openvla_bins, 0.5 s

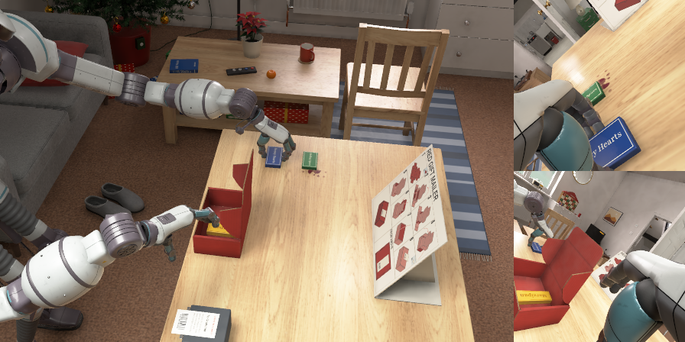R -176 180 1595, 32 53 78, 72 -67 16, 119, tips 21 -14 152, 30 128 154, 6 130 154. L 69 -59 2197, 2 68 74, -99 -9 11, 53, tips 21 -16 153, 30 -90 154, 6 -90 155. Base. Camera 2161, 2 -76 -64

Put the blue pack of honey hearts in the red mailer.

128 128 128 128 128 128 219 128 137 129 127 119 128 128 118 128 102 106 83 128 145 144 82 128 128 128 128 128 128 128 128 128 128 128 128
